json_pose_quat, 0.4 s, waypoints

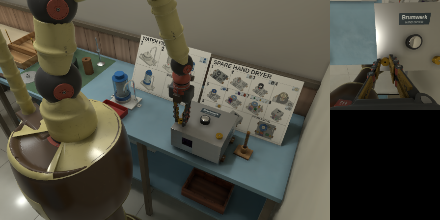R 435 -139 152, 1 0 -100, 24 -97 0, 26. Base. Camera -236 -665 969, 55 50 -67, 66 -75 -2
{"arm": {"position": [0.435, -0.139, 0.152], "rotation": [0.000, 0.993, 0.119, 0.007], "gripper": 0.026}, "base": [0.000, 0.000, 0.000]}

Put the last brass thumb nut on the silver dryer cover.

{"arm": {"position": [0.433, -0.139, 0.152], "rotation": [0.002, 0.998, -0.055, 0.008], "gripper": 0.036}}
